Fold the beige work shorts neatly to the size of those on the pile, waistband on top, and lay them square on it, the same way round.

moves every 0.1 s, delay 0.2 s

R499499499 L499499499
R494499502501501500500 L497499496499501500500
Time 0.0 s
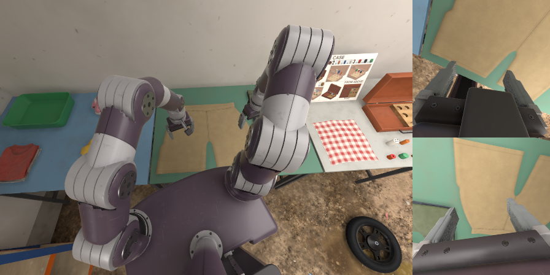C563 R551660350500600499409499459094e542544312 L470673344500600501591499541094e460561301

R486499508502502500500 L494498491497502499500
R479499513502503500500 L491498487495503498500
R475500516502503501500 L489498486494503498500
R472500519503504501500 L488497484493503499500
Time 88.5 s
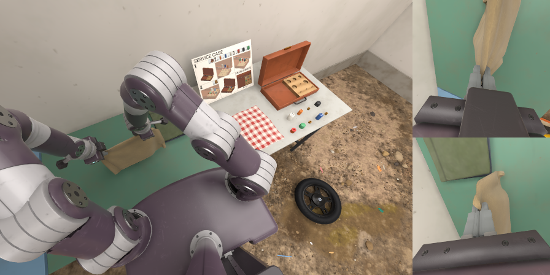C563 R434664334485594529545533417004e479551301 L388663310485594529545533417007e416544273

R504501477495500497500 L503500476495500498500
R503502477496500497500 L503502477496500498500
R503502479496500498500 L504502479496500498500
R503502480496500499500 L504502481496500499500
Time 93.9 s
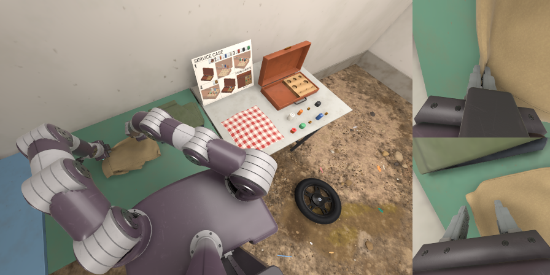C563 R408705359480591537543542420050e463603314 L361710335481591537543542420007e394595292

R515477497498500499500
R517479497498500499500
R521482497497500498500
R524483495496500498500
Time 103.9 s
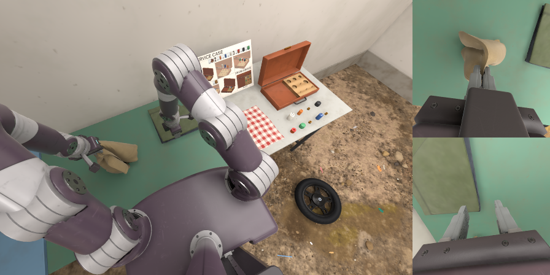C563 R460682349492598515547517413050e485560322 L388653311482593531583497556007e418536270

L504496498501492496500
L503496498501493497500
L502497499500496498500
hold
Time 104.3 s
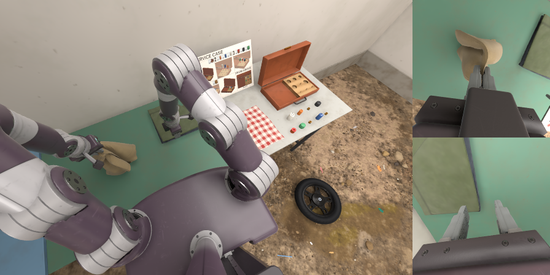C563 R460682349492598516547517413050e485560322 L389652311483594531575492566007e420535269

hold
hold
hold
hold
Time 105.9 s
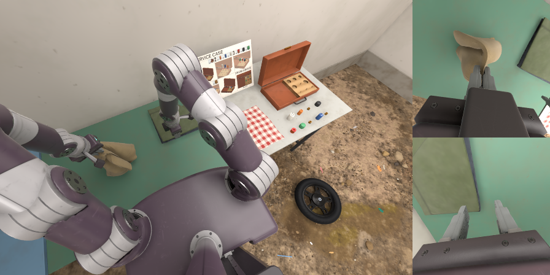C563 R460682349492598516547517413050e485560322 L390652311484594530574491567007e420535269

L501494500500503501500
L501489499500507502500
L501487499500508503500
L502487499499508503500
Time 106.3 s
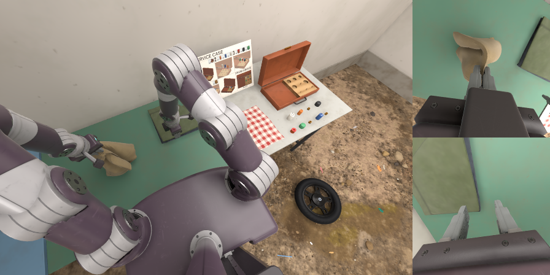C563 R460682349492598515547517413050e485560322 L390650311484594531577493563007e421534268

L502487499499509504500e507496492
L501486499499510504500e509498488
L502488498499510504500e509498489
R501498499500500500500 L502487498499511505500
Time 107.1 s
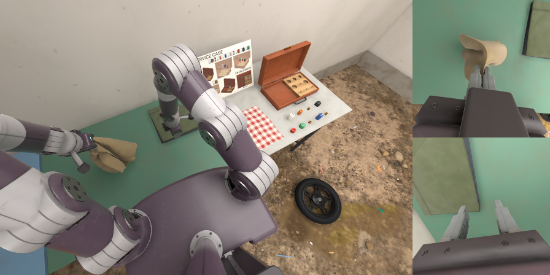C563 R460682349492599515547517413050e484560322 L390640310483593533594505534007e426530261

L502497497498513505500
L502498497498514506500
L502498498498514506500e503501498
L502497498497514505500
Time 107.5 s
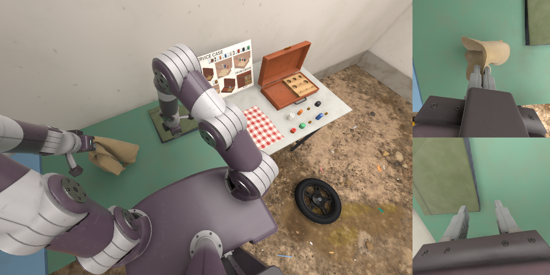C563 R460682349492599515547517413050e485560322 L390640309482593533598514513007e427529260

L502497497497515505500
L501497497498515506500
L502498497498515506500
L502498497497515506500
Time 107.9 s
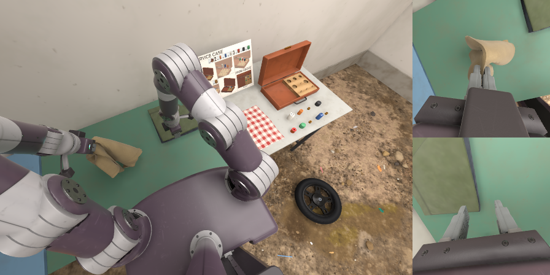C563 R460681349492599515547517413050e485559322 L391639308482593533597522489007e428529259

L502498498497516506500
L502497498497516506500
L502497497497516506500e501499498
L502498497497516506500e500499499
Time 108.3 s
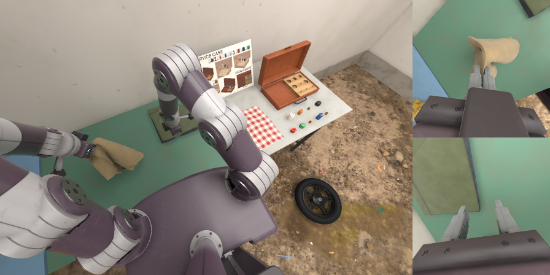C563 R460681349492599515547517413050e485559322 L391639307482593533589530465007e428528258

L501498497497516506500e500500499
L501498497497517506500e500500498
L502498497497517506500e501500498
L502498497497516506500e501500498
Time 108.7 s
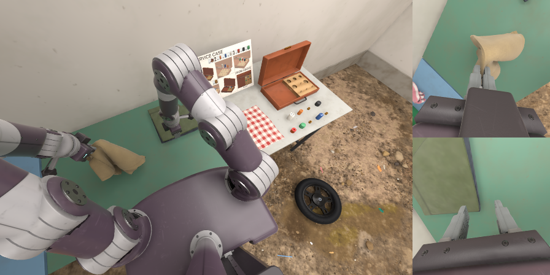C563 R460681349492599515547517413050e485559322 L391639306482593533574535442007e429528258

L502498496497516506500e501500498
L502498496497517506500e500499498
L502499497497517506500e500500499
L502499497497517506500
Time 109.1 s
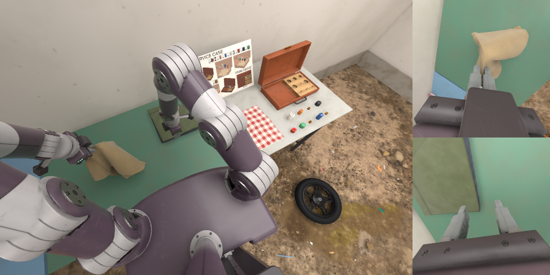C563 R460681349492598515547517413050e485559322 L391638305482593533553537424007e429528257

L502498496497516506500e501500498
L502498496497516506500
L502499497497516506500
L502500497497516506500
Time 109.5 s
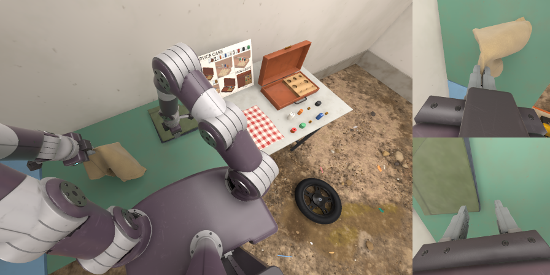C563 R460681349492598515547517413050e485559322 L391638304482593533528537411007e429528256

Re500500501 L502500496498516505500e508509491
Re500500501 L501499496498516505500e507509490
Re500500501 L501500496497516506500e507509491
Re500500501 L502501497497515506500e508510492
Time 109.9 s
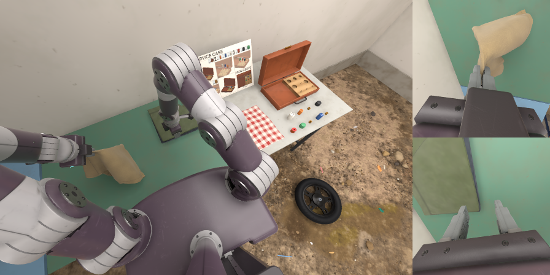C563 R460681349492599515547517413050e485559322 L392638303483593534506535407007e429527255

Re499500500 L502501497497515505500e508510491
L501501497497515505500
L502502494496516506500
L503501494497514505500
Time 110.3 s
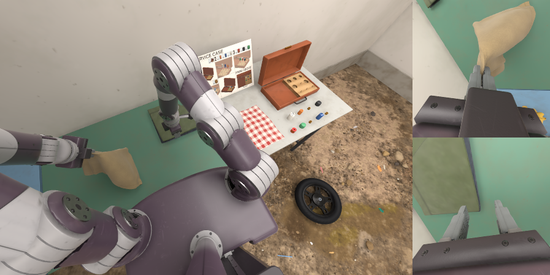C563 R460681349492599515547517413050e484559322 L392639302482593533478529407007e431529253

L502502496498513505500e498499502
L501501496498513505500e498498503
L501501496497513505500e500500500
L502501496497512504500
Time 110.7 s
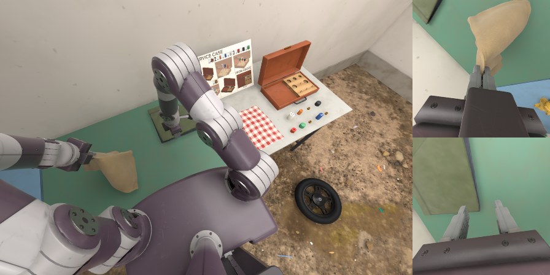C563 R460682349492599515547517413050e484560322 L392641300482593533458523412007e431530253

L502500496498511504500
L502500496498511504500
L502500497498511504500
L501500498498510504500e499500501
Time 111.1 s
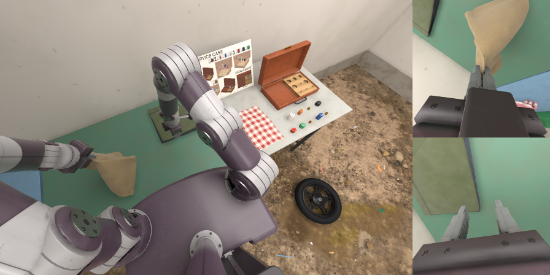C563 R460681349492598515547517413050e484559322 L392641299483593533442517421007e432531252

L501500497498510504500
L502500497499509503500
L502500497499508503500
L501499497499507503500
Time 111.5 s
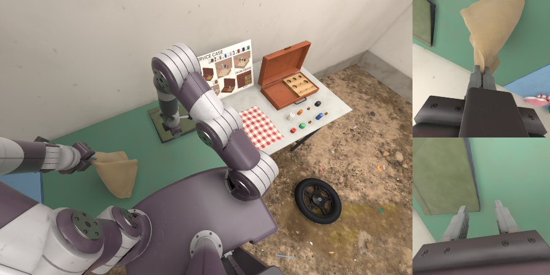C563 R460682349492599515547517413050e484560322 L392642298483593533431513429007e432532251

L501499498499504502500
hold
hold
hold
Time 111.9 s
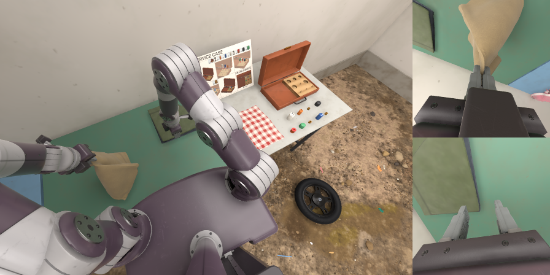C563 R460682349492599515547517413050e484560322 L392643298482593533426509433007e432532251

hold
hold
hold
hold
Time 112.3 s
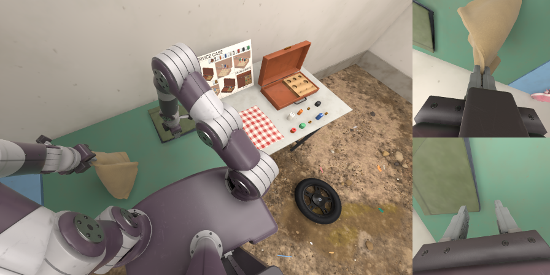C563 R460682349492599515547517413050e484560322 L392643298482593533426509433007e432532251

hold
hold
hold
hold
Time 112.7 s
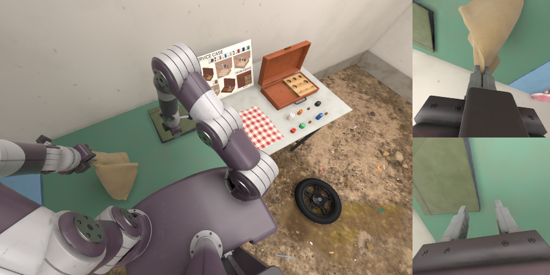C563 R460682349492599515547517413050e484560322 L392643298482593533426510433007e432532251

hold
hold
hold
hold
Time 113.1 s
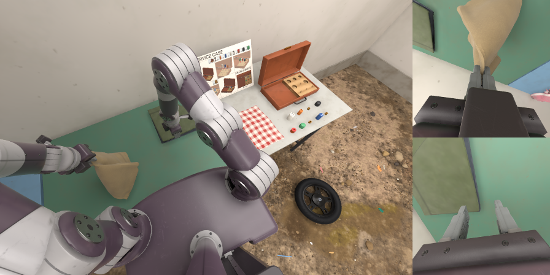C563 R460682349492599515547517413050e484560322 L392643298482593533426510433007e432532251

hold
hold
hold
hold
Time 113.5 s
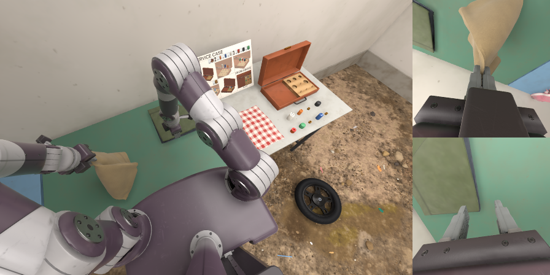C563 R460682349492599515547517413050e484560322 L392643298482593533426510433007e432532251

hold
hold
hold
hold
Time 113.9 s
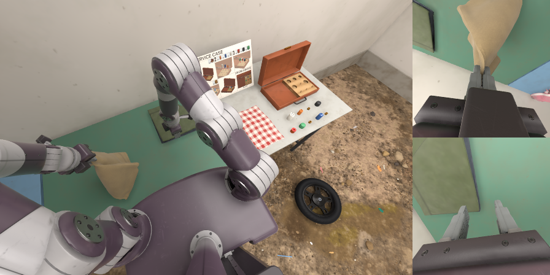C563 R460682349492599515547517413050e484560322 L392643298482593533426510433007e432532251

hold
hold
hold
hold
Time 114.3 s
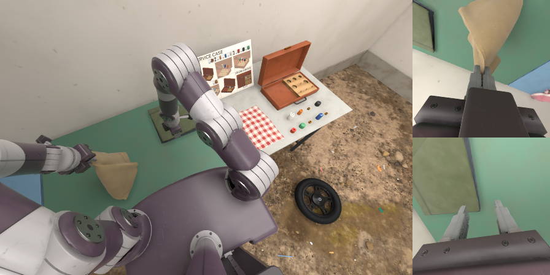C563 R460682349492599515547517413050e484560322 L392643298482593533426510433007e432532251

hold
hold
hold
hold
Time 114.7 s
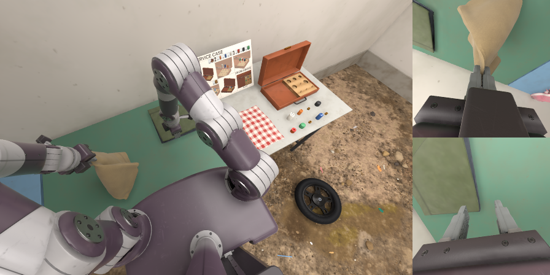C563 R460682349492599515547517413050e484560322 L392643298482593533426510433007e432532251

hold
hold
hold
hold
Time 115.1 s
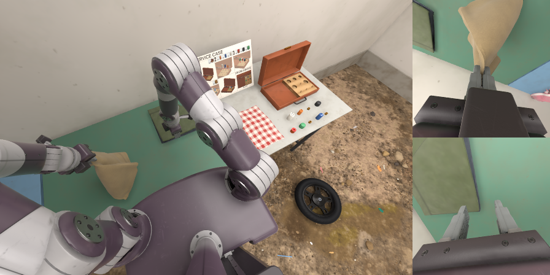C563 R460682349492599515547517413050e484560322 L392643298482593533426510433007e432532251

hold
hold
hold
hold
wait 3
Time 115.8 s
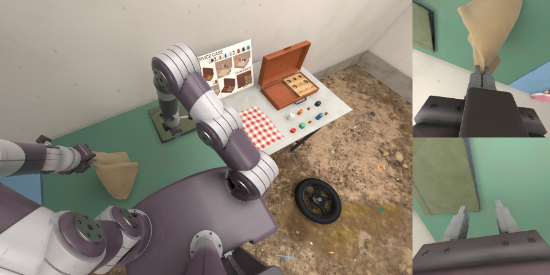C563 R460682349492599515547517413050e484560322 L392643298482593533426510433007e432532251

hold
L508498504500501500500
L514497508500502500500
L517497510499502501500
L518497510499502501500
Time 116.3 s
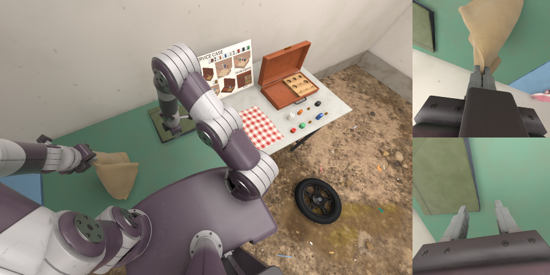C563 R460682349492599515547517413050e484560322 L394643299483593533426510434007e433532252

L518497511499503500500
L517497510499503500500
L516497508499503500500
L514498507499503500500
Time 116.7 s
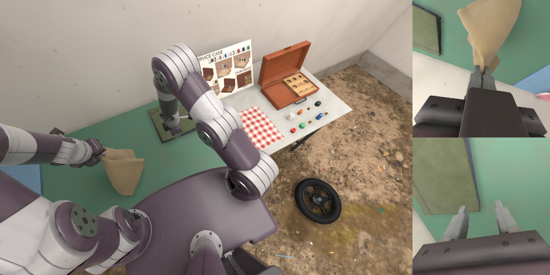C563 R460682349492599515547517413050e484560322 L401642304483593531423507436007e433529257

L510500504499503500500
L507502501500502501500
L505509500500502501500
L504518499
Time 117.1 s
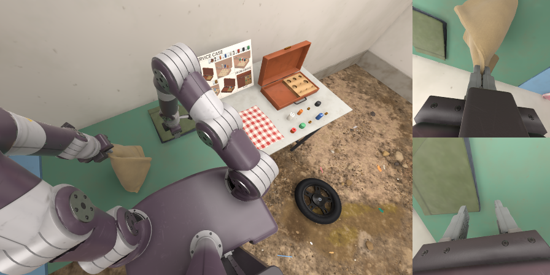C563 R460682349492599515547517413050e484560322 L406643307484594530421506439007e434528259

L504525498500502500500
L504528496
L503526493499501500500
L501523492498501499500
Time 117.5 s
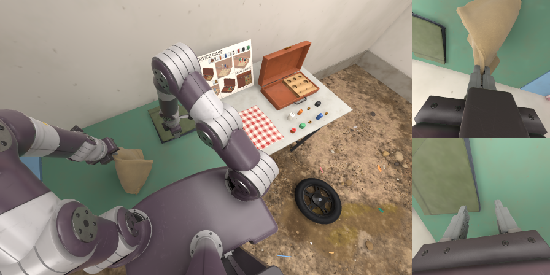C563 R460682349492599515547517413050e484559322 L407652307484594530419505441007e434538260

L498521489497501499500e494517503
L495520485497500499500e492514504
Re500501499 L493519482497500499500e492514499
L492518480497500499500e491515498
